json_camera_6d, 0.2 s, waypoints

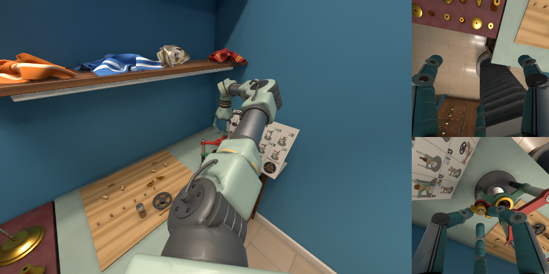R 98 -30 808, 0 85 53, -68 39 -62, 30, tips 0 -23 147, 22 11 147, -19 11 147. L -424 271 148, 0 85 53, 10 -53 84, 142, tips 0 82 147, 71 -41 147, -71 -41 147. Base. Head -84 32. Camera 634, 0 -85 -53
{"right": {"position": [0.098, -0.030, 0.808], "rotation": [0.733, 0.360, -0.576, -0.680, 0.388, -0.622], "gripper": 0.030, "thumb": [0.000, -0.023, 0.147], "index": [0.022, 0.011, 0.147], "middle": [-0.019, 0.011, 0.147]}, "left": {"position": [-0.424, 0.271, 0.148], "rotation": [-0.995, -0.055, 0.088, 0.103, -0.529, 0.842], "gripper": 0.142, "thumb": [0.000, 0.082, 0.147], "index": [0.071, -0.041, 0.147], "middle": [-0.071, -0.041, 0.147]}, "base": [0.000, 0.000, 0.000], "head": [-1.466, 0.560]}

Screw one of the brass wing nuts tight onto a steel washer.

{"right": {"position": [0.099, -0.031, 0.810], "rotation": [0.502, 0.463, -0.730, -0.865, 0.269, -0.424], "gripper": 0.028, "thumb": [0.000, -0.023, 0.147], "index": [0.018, 0.011, 0.146], "middle": [-0.019, 0.011, 0.147]}, "left": {"position": [-0.424, 0.271, 0.147], "rotation": [-0.995, -0.055, 0.088, 0.103, -0.529, 0.842], "gripper": 0.142, "thumb": [0.000, 0.082, 0.147], "index": [0.071, -0.041, 0.147], "middle": [-0.071, -0.041, 0.147]}, "base": [0.000, 0.000, 0.000], "head": [-1.466, 0.560]}
